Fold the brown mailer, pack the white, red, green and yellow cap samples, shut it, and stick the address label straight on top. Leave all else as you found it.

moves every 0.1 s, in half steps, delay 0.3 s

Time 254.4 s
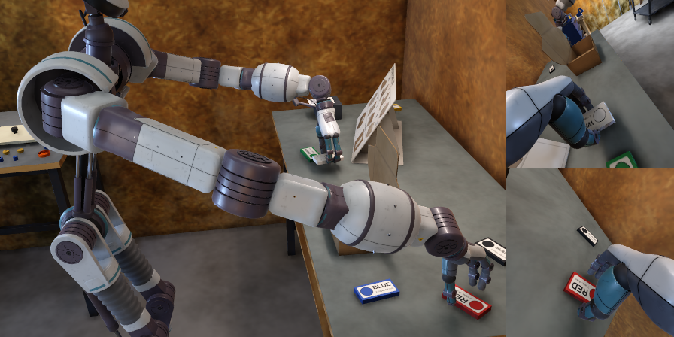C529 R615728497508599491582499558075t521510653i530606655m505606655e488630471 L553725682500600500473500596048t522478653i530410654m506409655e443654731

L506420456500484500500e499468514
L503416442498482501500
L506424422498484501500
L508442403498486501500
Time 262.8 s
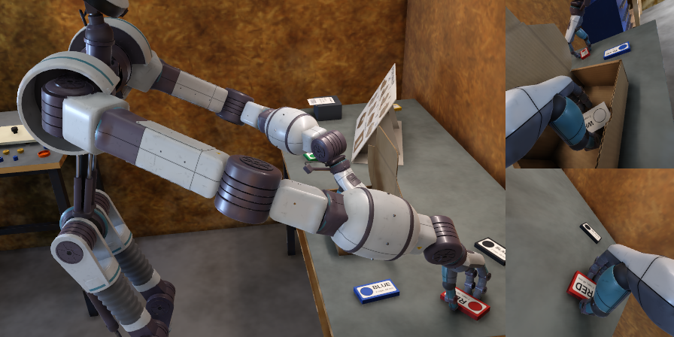C529 R615733498508599490582499558049t521521653i530590654m505591655e488635475 L561734582500600499431500573066t521486653i530399654m506399655e471674689

R499454498
R499466498
hold
R498502501
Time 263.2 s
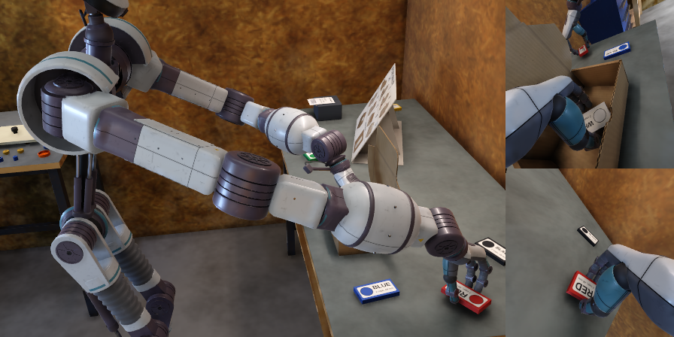C529 R615727498509599490582498558049t521521653i530590654m505591654e488632472 L561734582500600499431500573066t521486653i530399654m506399655e471674689

hold
hold
R500500500
R496498500500498500500 L500496500i500499500m500499500
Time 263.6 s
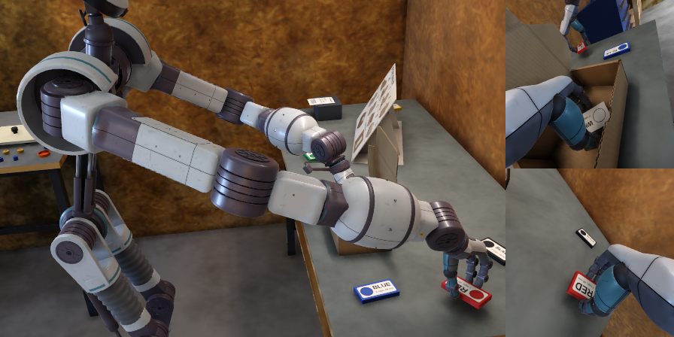C529 R615724498508599491582499558049t521521653i530590654m505591654e487629470 L561734582500600499431500573066t521486653i530399654m506399655e471674689

R474486502501494493500e479476457 L500472500t500502500i500498500m500498500
R446474506501488486500e454456418 L500442500
R415460506502482478500e430446388 L500408500i500498500
R395452510503478476500e414450385 L496392500
